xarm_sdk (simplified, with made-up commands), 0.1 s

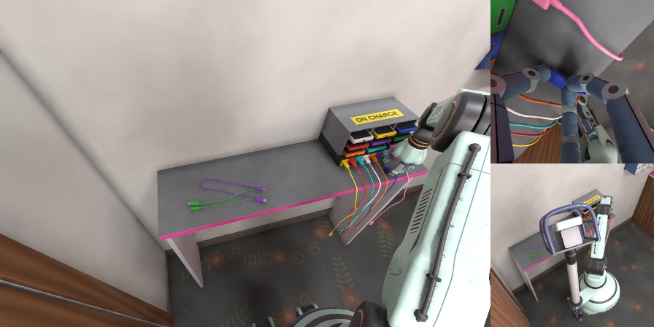R 394 -482 867, 0 1 -100, -100 -10 0, 15, tips 0 -36 144, 5 -2 143, -6 -2 144. Base. Head -15 50. Camera 47 190 1524, 62 -17 -77, -26 -97 0
arm.set_servo_cartesian([394.3, -481.8, 866.8, 180.0, 0.6, -84.5])
arm.set_gripper_position(92)
arm.move_thumb(0.0, -35.7, 143.9)
arm.move_index(5.2, -1.7, 142.8)
arm.move_middle(-5.6, -1.5, 143.9)
base.move(0.0, 0.0, 0.0)
head.move(-15.1, 50.0)

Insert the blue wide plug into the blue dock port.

arm.set_servo_cartesian([394.3, -481.7, 864.9, 179.7, 0.6, -84.5])
arm.set_gripper_position(0)
arm.move_thumb(0.0, -28.7, 147.9)
arm.move_index(2.2, 1.3, 142.8)
arm.move_middle(-1.6, 1.5, 142.9)
